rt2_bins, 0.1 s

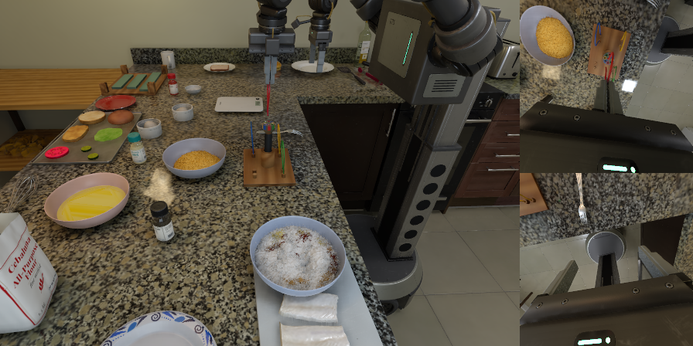R 374 -95 255, 0 0 -100, 0 -100 0, 110. L 583 228 308, 0 -10 -99, -100 4 0, 2. Camera 681 1016 559, -8 -81 -58, -100 9 1

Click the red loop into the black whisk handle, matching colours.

0 128 128 128 128 128 128 0 128 127 128 128 128 128 255
